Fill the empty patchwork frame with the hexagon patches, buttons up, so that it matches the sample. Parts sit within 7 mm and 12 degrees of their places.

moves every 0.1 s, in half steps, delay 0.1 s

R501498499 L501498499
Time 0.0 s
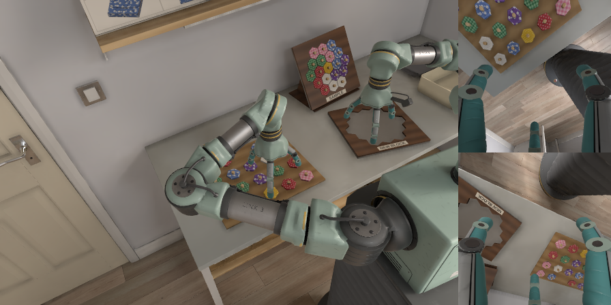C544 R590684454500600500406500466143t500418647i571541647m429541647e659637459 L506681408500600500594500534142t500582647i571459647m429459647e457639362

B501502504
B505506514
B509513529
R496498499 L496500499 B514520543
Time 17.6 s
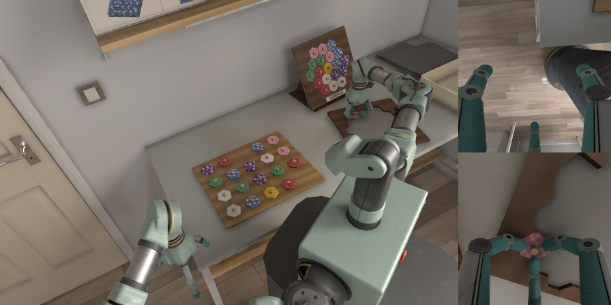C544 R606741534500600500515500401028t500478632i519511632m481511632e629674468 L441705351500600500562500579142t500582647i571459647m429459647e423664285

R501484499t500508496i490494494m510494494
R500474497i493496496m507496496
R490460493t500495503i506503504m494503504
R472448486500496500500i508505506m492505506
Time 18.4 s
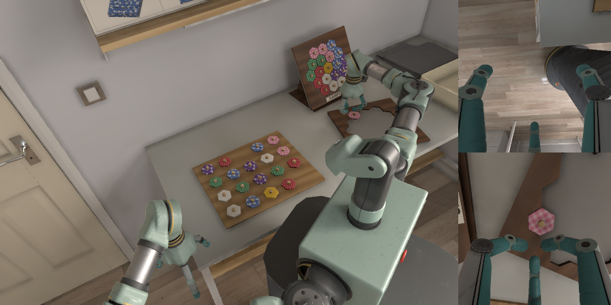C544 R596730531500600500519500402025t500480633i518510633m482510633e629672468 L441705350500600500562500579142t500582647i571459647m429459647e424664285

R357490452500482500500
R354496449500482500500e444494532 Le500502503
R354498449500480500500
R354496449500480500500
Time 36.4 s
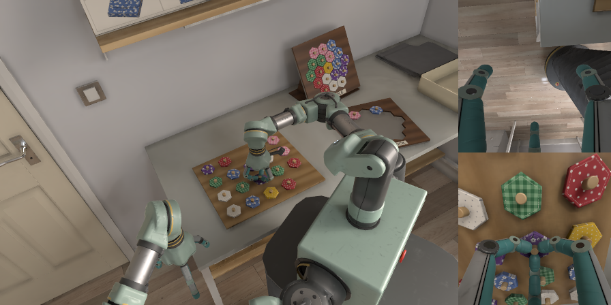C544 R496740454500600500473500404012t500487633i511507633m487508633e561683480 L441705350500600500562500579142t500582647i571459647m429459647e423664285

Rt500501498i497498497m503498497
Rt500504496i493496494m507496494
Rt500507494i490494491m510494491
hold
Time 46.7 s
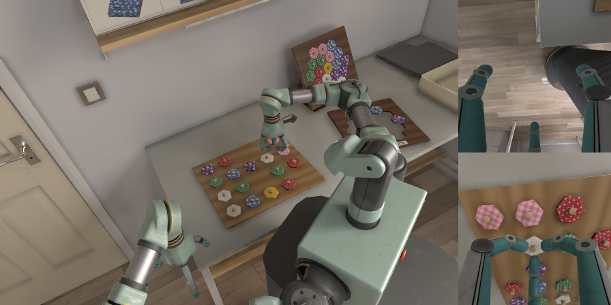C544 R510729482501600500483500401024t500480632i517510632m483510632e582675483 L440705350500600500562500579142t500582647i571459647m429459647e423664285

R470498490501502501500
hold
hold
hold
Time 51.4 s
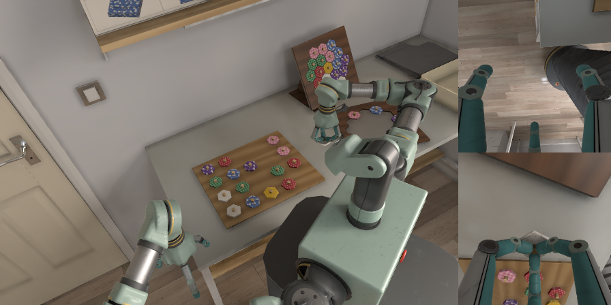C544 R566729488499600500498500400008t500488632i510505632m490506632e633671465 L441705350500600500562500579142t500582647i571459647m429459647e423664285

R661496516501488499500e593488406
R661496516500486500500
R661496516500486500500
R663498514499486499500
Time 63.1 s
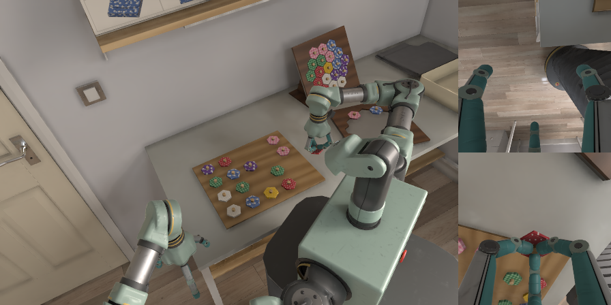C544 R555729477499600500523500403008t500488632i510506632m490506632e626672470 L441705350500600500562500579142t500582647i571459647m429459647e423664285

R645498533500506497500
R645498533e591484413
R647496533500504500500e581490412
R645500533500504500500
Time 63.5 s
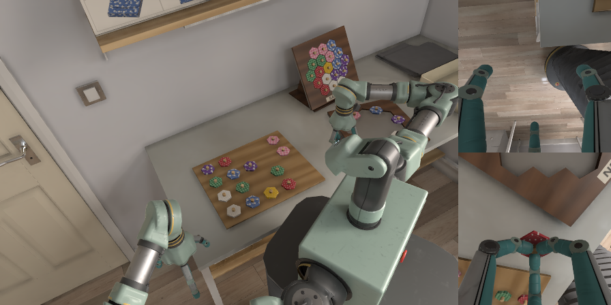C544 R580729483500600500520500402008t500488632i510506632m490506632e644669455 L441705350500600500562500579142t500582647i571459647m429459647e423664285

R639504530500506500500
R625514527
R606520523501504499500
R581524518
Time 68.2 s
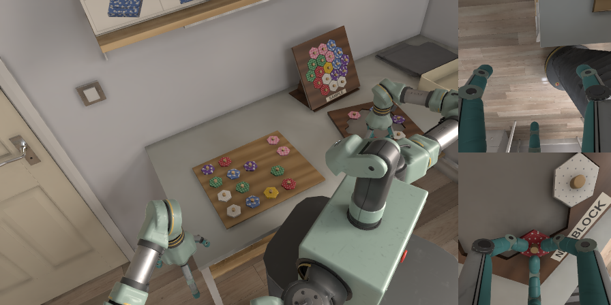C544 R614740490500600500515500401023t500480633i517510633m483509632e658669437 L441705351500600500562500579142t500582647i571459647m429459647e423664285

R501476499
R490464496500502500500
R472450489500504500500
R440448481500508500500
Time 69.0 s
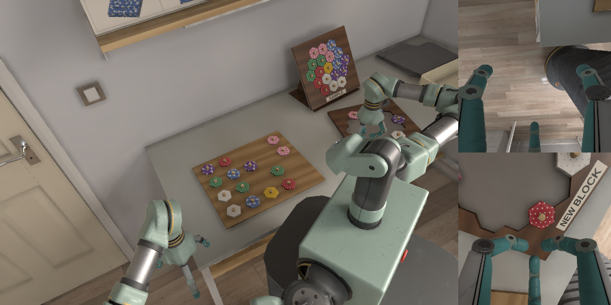C544 R600729486500600500508500400023t500481633i517510633m483509632e655668442 L441704351500600500562500579142t500582647i571459647m429459647e423663285

R350496456500520500500
R347496456501520501500e402518600
R348496454501520501500e388518600
R348496454499520501500
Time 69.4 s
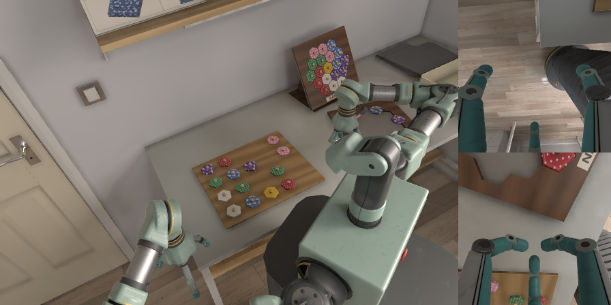C544 R575729480501600500498500400023t500481633i517510633m483509632e642670458 L441705351500600500562500579142t500582647i571459647m429459647e423663285

R350496456499520501500
R348498454499518501500
R350498456500518500500
R353498456500518500500
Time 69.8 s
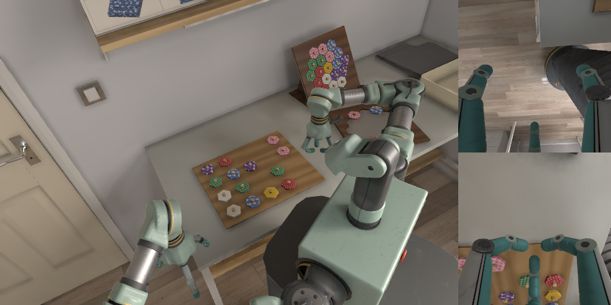C544 R550729473500600500487500401023t500481633i517510633m483509632e620672473 L441705351500600500562500579142t500582647i571459647m429459647e423664285

R358498456501518501500
R371498460501518501500
R391498465500514503500
R416500474499512501500
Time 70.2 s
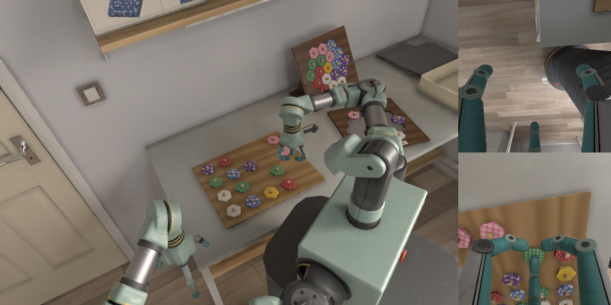C544 R525729465501600500476500403023t500481633i517510633m483509632e593675482 L441705350500600500562500579142t500582647i571459647m429459647e423664285

R446500483
R470500490
hold
hold
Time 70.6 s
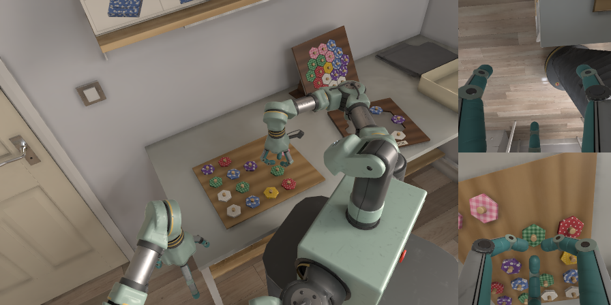C544 R514729462500600500471500404023t500481633i517510633m483509632e581676483 L440705350500600500562500579142t500582647i571459647m429459647e423664285

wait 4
R503498500
hold
hold
hold
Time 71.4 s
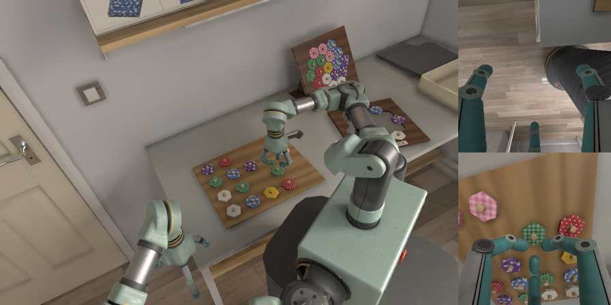C544 R513729462500600500471500404023t500481633i517510633m483509632e580676483 L441705350500600500562500579142t500582647i571459647m429459647e423664285

R503510500
R503524500
R503536500
R501540499
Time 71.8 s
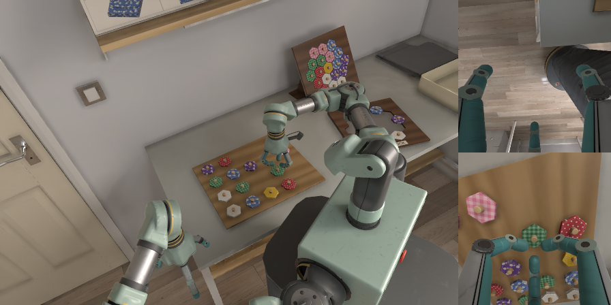C544 R514732462500600499471500404023t500481633i517510633m483509632e581677483 L441705350500600500562500579142t500582647i571459647m429459647e423664285

R501538499
R501532499
R501522499
R501514499
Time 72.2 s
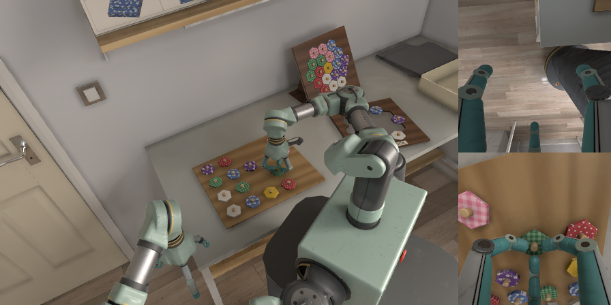C544 R514738462500600499471500404023t500481633i517510633m483509632e581680482 L441705350500600500562500579142t500582647i571459647m429459647e423664285

hold
hold
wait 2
R501498499t500505500i495498500m504498501
hold
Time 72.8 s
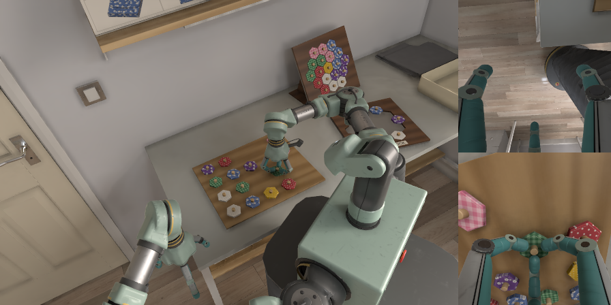C544 R514740462500600500471500404023t500481633i517510633m483509632e581682482 L441705350500600500562500579142t500582647i571459647m429459647e423664285

Rt500505500i495497500m504498500
Rt500504500i495497500m505497500
Rt500504500i495497500m505497500
Rt500502500i495497500m502499500
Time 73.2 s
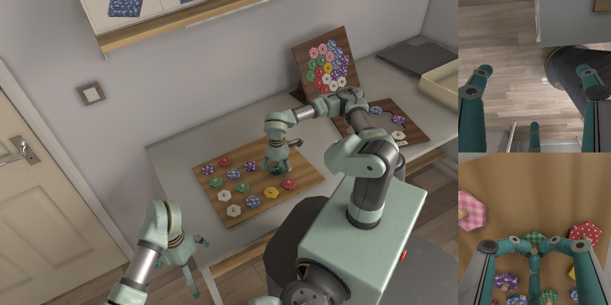C544 R514740462500600500471500404012t500486633i512507633m488507633e581682482 L441705350500600500562500579142t500582647i571459647m429459647e423664285

Rt500502498i497498497m503498497
Rt500505496i494496494m507496494
Rt500506495i493496493m509495493
Rt500505496m508496494
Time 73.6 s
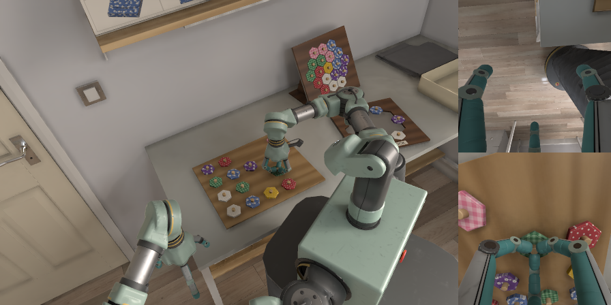C544 R514740462500600500471500404009t500488633i510506633m489506633e581682482 L441705350500600500562500579142t500582647i571459647m429459647e423664285

R501490499
R501474499i493496495m507496495
R510458504
R526446514500498500500
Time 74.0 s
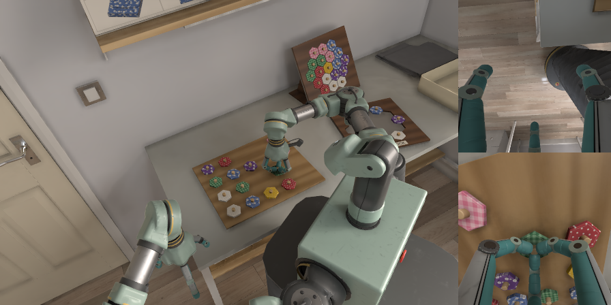C544 R514739462500600500471500404008t500488632i510505632m489506632e581681482 L441705350500600500562500579142t500582647i571459647m429459647e423664285

R551446528500492500500
R580454542500488500500
R604470554500484500500
R619484564500482500500
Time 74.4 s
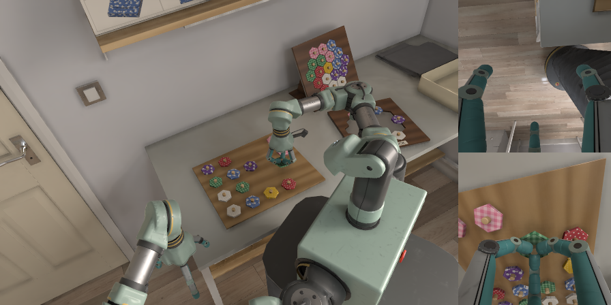C544 R520731466500600500475500403008t500488632i510505632m489506632e589676482 L440705350500600500562500579142t500582647i571459647m429459647e423664285

R626494568500478500500
R629496571500478500500
R629498571501478499500
R629496571501480499500
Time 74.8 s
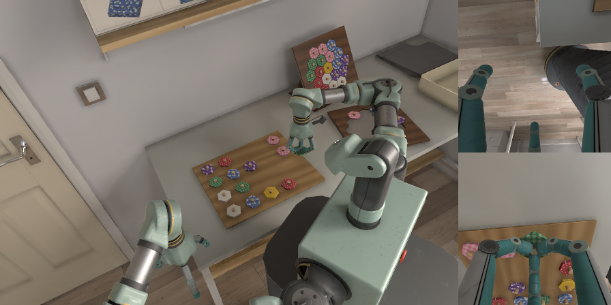C544 R540729478500600499486499401008t500488632i510505632m489506632e611673477 L441705350500600500562500579142t500582647i571459647m429459647e423664285

R631498570501478499500
R631498570500478500500
R631498570500478500500
R631496570501478499500
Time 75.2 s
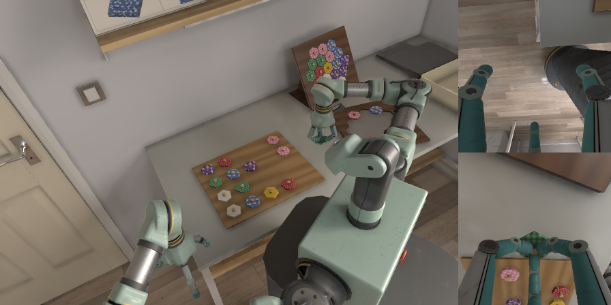C544 R562729490500600499498499400008t500488632i510505632m489506632e629672468 L441705350500600500562500579142t500582647i571459647m429459647e423664285

R626498568501480499500e556498457
R624504566501480499500e545500463
R611514559500482500500e534502471
R595520552503484500500e524502479
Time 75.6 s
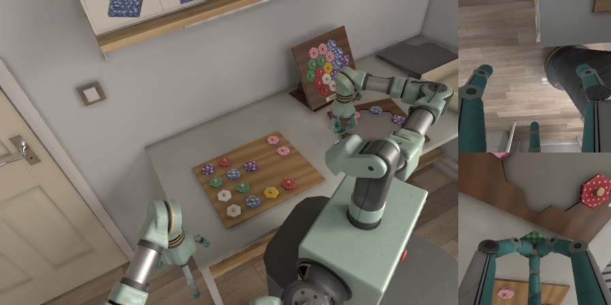C544 R584729502500600499510499401008t500488632i510505632m489506632e640671460 L441705350500600500562500579142t500582647i571459647m429459647e423664285

R572524538503488500500
R548522525501492499500
R527514513
hold
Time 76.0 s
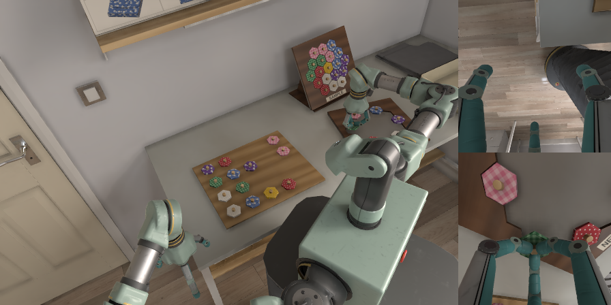C544 R597734510500600500518500402008t500488632i510505632m489506632e643671456 L441705351500600500562500579142t500582647i571459647m429459647e423664285

hold
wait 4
R499496496
hold
hold
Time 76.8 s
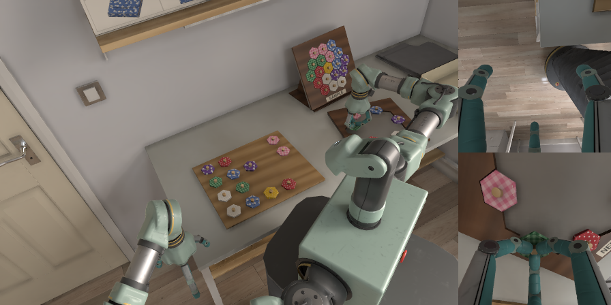C544 R599735511500600500518500402008t500488632i510505632m489506632e643671456 L441705351500600500562500579142t500582647i571459647m429459647e423664285

R500496497501498501500
hold
Rt500504498m507495495
R500498497500500500500
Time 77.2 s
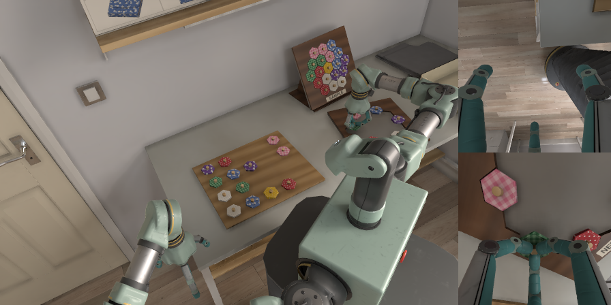C544 R599735511500600500519500402008t500488632i510505632m489506632e644671456 L441705351500600500562500579142t500582647i571459647m429459647e423664285

R499504496
R497512494
R499518496
R499518496
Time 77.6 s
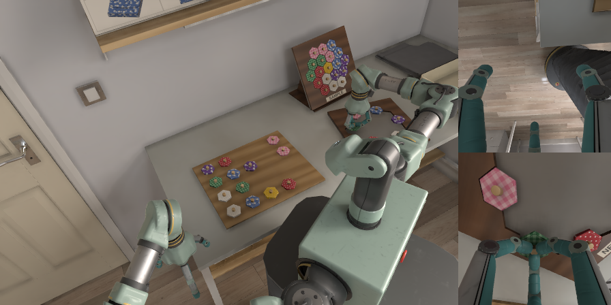C544 R598736510500600500519500402008t500488632i510505632m489506632e643671456 L441705351500600500562500579142t500582647i571459647m429459647e423664285

R499516499
R499514499
R497510497
R496508496
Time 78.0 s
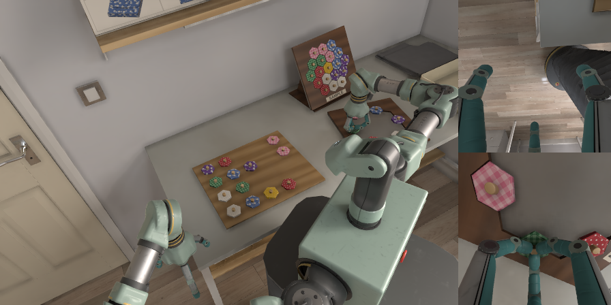C544 R598739510500600500519500402008t500488632i510505632m489506632e643671457 L441705351500600500562500579142t500582647i571459647m429459647e423664285

R494504497
R494500497
hold
R497498497t500506497
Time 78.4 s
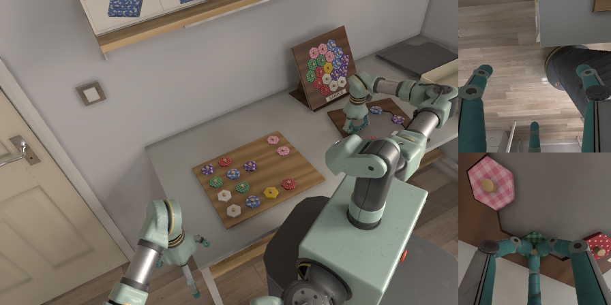C544 R597740510500600500519500402008t500488632i510505632m489506632e643672457 L441705351500600500562500579142t500582647i571459647m429459647e423664285

Rt500506496i491495494m509494494
Rt500507496i490495493m510494493
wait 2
Rt500504498i495497497m505497497
Rt500499500i499500500m501500500
Rt500498500i501501500m499501500
Rt500497500i502501500m497501500
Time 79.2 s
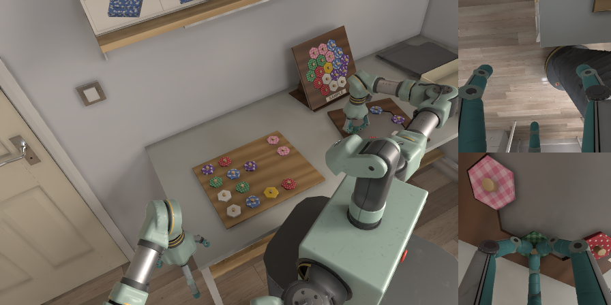C544 R597740510500600500519500402009t500487632i510506632m489506632e643672457 L441705351500600500562500579142t500582647i571459647m429459647e423664285

Rt500496500i503502500m496502500
Rt500495500i506503500m495503500
Ri506504500m496503500
Ri504503500
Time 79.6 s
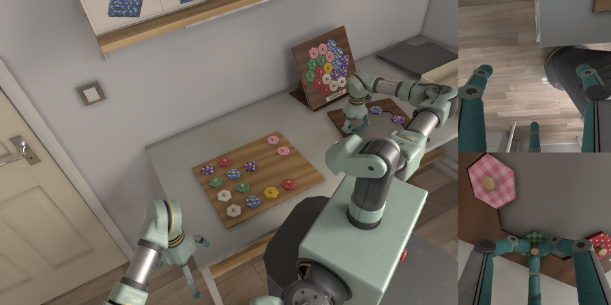C544 R597741510500600500519500402017t500483632i514508632m486508632e643672457 L441705351500600500562500579142t500582647i571459647m429459647e423664285

Ri501501500
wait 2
R501494499
R500492497
R500490497
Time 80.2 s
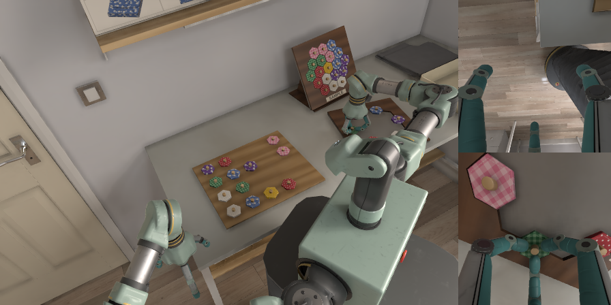C544 R597741510500600500519500402024t500481632i517510632m483510632e643672457 L441705351500600500562500579142t500582647i571459647m429459647e423664285

R500484497
R500476497
R490462496500498500500
R472448489500496500500
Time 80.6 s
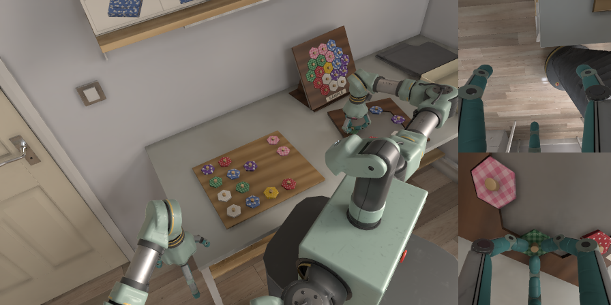C544 R597739510500600500519500402024t500481632i517510632m483510632e643671457 L441705351500600500562500579142t500582647i571459647m429459647e423664285

R440446481500492500500
R408452471500486500500
R381468464500482500500
R363482460500480500500
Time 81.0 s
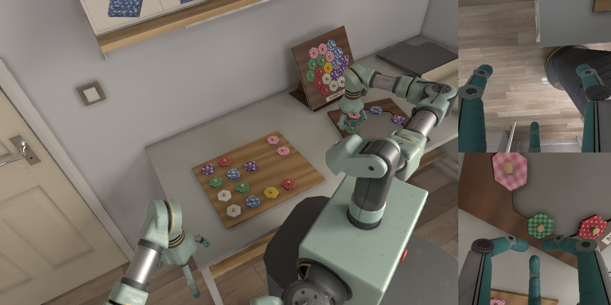C544 R589731508500600500523500403024t500481632i517510632m483510632e640671459 L441705350500600500562500579142t500582647i571459647m429459647e423664285

R353492456500480500500
R348496454500480500500
R347496453500480500500e394508564
R348496454500478500500e386506562
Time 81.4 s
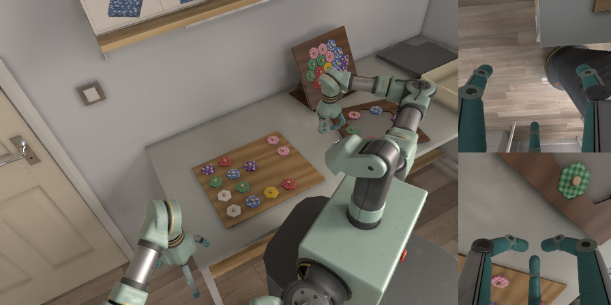C544 R565729501500600500534500406024t500481632i517510632m483510632e628672469 L441705351500600500562500579142t500582647i571459647m429459647e423664285

R351496454500478500500e379504555
R357498457500480500500e374504548
R371498460500482503500
R391498465500484503500
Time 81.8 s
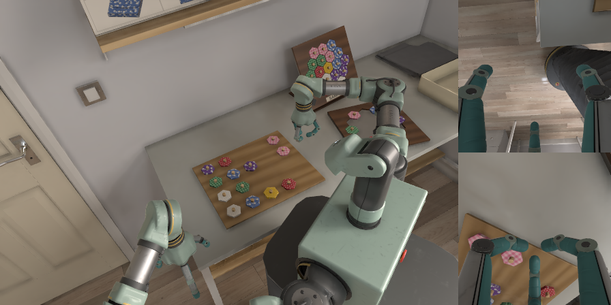C544 R540729494501600500546500411024t500481632i517510632m483510632e608673478 L441705351500600500562500579142t500582647i571459647m429459647e423664285

R418498472500488503500
R445498482500492500500
R469498489
hold
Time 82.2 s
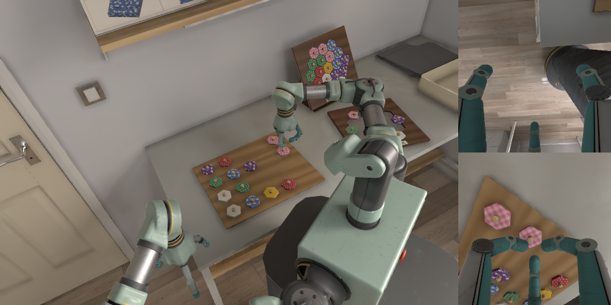C544 R524729489500600500552500415024t500481632i517510632m483510632e594674482 L441705350500600500562500579142t500582647i571459647m429459647e423664285

R497498497
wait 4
R503498500
hold
hold
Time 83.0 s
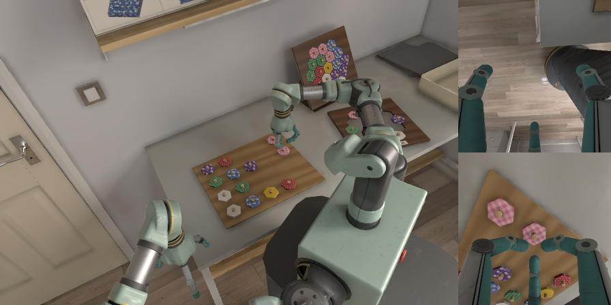C544 R522729488500600500553500415024t500481632i517510632m483510632e592674482 L441705350500600500562500579142t500582647i571459647m429459647e423664285

hold
R501510499
R501522499
R501536499
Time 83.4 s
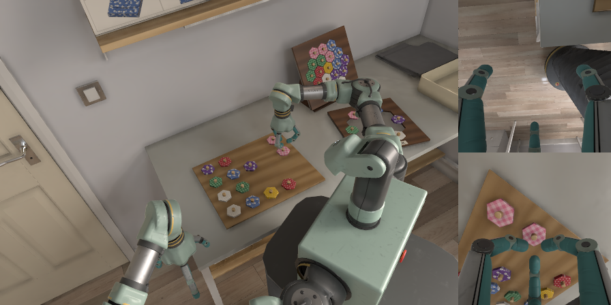C544 R522730489500600500553500415024t500481632i517510632m483510632e592674482 L441705350500600500562500579142t500582647i571459647m429459647e423664285

R501540499
R500538497
R500532497
R500522497
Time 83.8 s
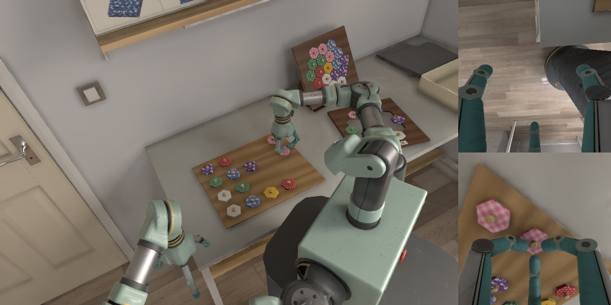C544 R522737489500600500553500415024t500481632i517510632m483510632e592677482 L441705350500600500562500579142t500582647i571459647m429459647e423664285

R501514499
hold
R501502499
hold
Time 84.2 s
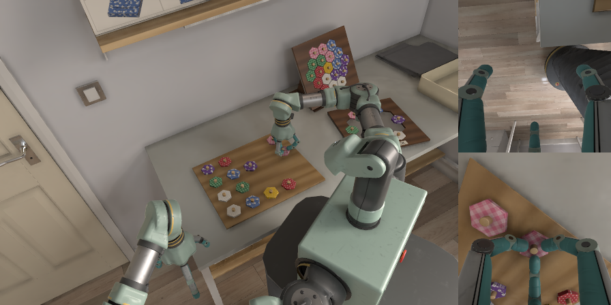C544 R522740489500600500553500415024t500481632i517510632m483510632e592678482 L441705350500600500562500579142t500582647i571459647m429459647e423664285

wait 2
Rt500504500i497498500m503498500
Rt500505500i496498500m504498500
Rt500505500i496498500m504498500
Rt500504500i496498500m504498500
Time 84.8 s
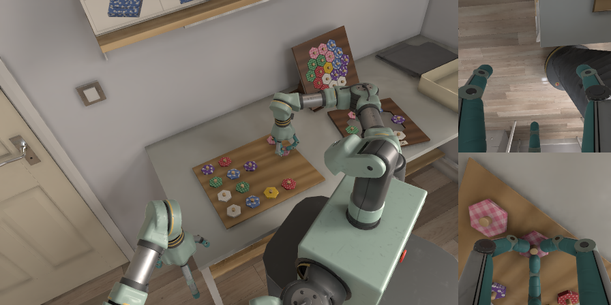C544 R522740489500600500553500415018t500484632i515509632m485509632e592679482 L441705350500600500562500579142t500582647i571459647m429459647e423664285

Rt500504500i496498500m504498500
Rt500504500i496498500m504497500
Rt500499500i496497500m499500500
Rt500501499i498498498m503498498
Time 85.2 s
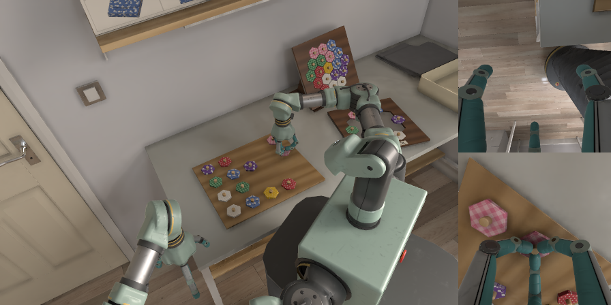C544 R522740489500600500553500415010t500488633i511507633m489507633e592679482 L441705350500600500562500579142t500582647i571459647m429459647e423664285

Rt500504497i494496495m507496495
Rt500506496i494497494m509495494
R501494499
R501482499i494497496m507496495
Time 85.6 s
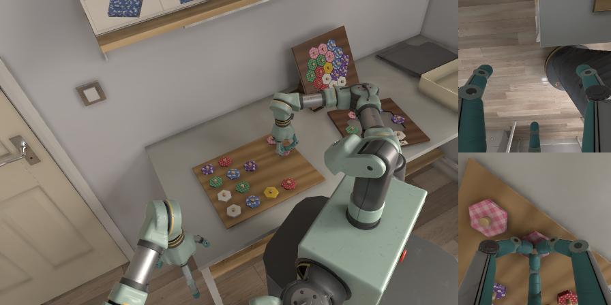C544 R522740489500600500553500415008t500488632i510505632m490506632e592679482 L441705350500600500562500579142t500582647i571459647m429459647e423664285

R503466500
R518450507501502501500
R541444518500504500500
R575450535500508500500
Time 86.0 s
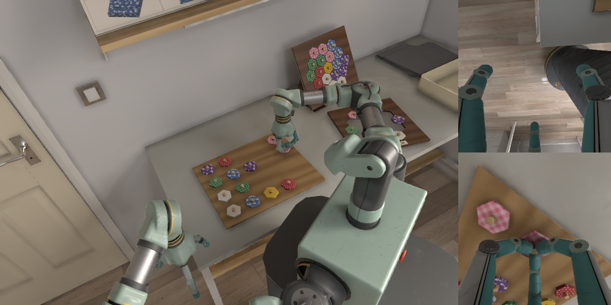C544 R523735489500600500553500415008t500488632i510506632m490506632e593677482 L441705350500600500562500579142t500582647i571459647m429459647e423664285

R604460549500512500500
R626476560500514500500
R639488564500516500500
R646496568500516500500
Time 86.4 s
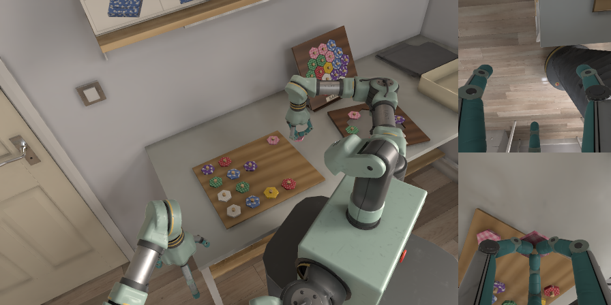C544 R540729498500600500547500412008t500488632i510506632m490506632e606673479 L441705350500600500562500579142t500582647i571459647m429459647e423664285

R648498570500516500500
R648496570500516500500
R646496568501516499500
R646496568501516499500
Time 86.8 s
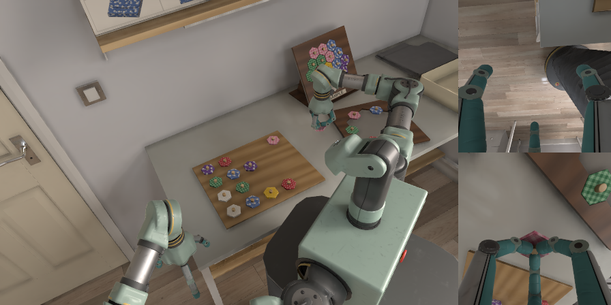C544 R565729510499600499538500408008t500488632i510506632m490506632e622672472 L441705351500600500562500579142t500582647i571459647m429459647e423664285

R646498568501516499500
R648498570501516499500
R646498568501516499500
R642502567501516499500
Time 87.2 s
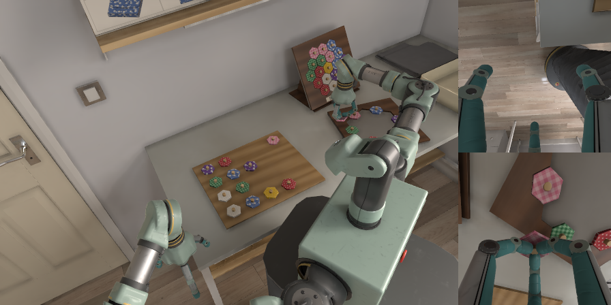C544 R590729522500600500529500404008t500488632i510506632m490506632e631672466 L441705351500600500562500579142t500582647i571459647m429459647e423664285

R633508561500516500500i493497495m507495494
R616518553501514499500t500506496i492496494m508494493
R595522543501510499500t500507496i491496494m509494493
R567522529501506499500
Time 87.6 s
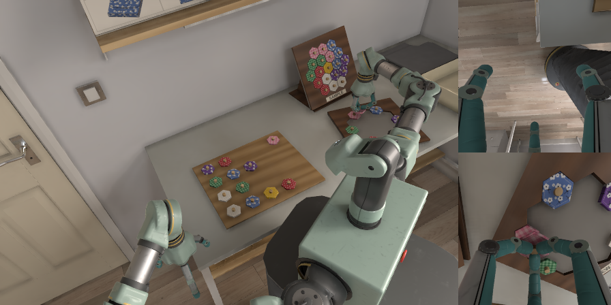C544 R611731533499600499521500402008t500488632i510506632m490506632e633672465 L441705351500600500562500579142t500582647i571459647m429459647e423664285

R543516517501504499500
R521508507
R509502503
hold
